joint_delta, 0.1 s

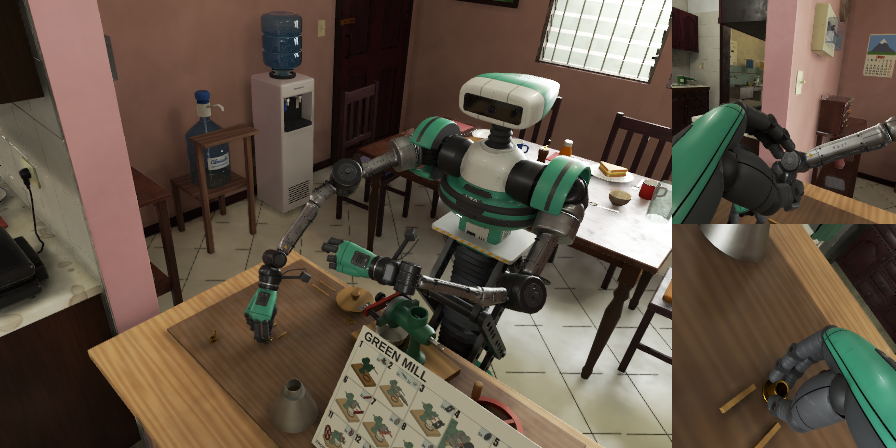R joints 81 28 -126 39 -31 26 135, 655 -270 27, 0 0 -100, 89 46 0, 12, tips 15 34 124, 24 59 126, 7 61 125, -10 40 61, -21 39 55. L joints 48 8 -35 77 97 -53 -15, 516 -138 323, -28 -81 -52, -65 56 -52, 30, tips 15 -24 125, 23 -69 126, 6 -70 126, -10 -40 66, -21 -39 60. Torso joints 348. Base. Camera 1264 553 1026, -62 -58 -52, -70 71 4

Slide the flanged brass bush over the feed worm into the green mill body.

R500500500500500500500488t502512497i499494498m500495498r500500498l500500499 L500500500500500500500499t500500500i500500500m500500500l500500500 B500500500
